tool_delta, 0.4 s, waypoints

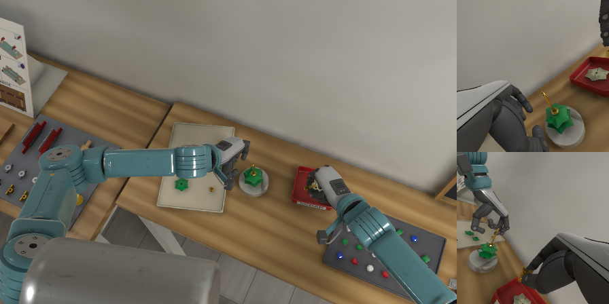R 129 1017 407, -32 91 28, -17 -34 92, 0, tips 15 38 124, 16 55 125, 6 45 62. L -43 1064 487, 19 98 -8, -47 2 -88, 16, tips 17 -25 107, 17 -69 108, 6 -43 74. Base. Camera 2038, -6 89 44, 100 7 0

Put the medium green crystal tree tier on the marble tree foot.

R500500500500500500501t502509497i502491497m500500500 L361586514500500500508t499506500i499494500m500500500
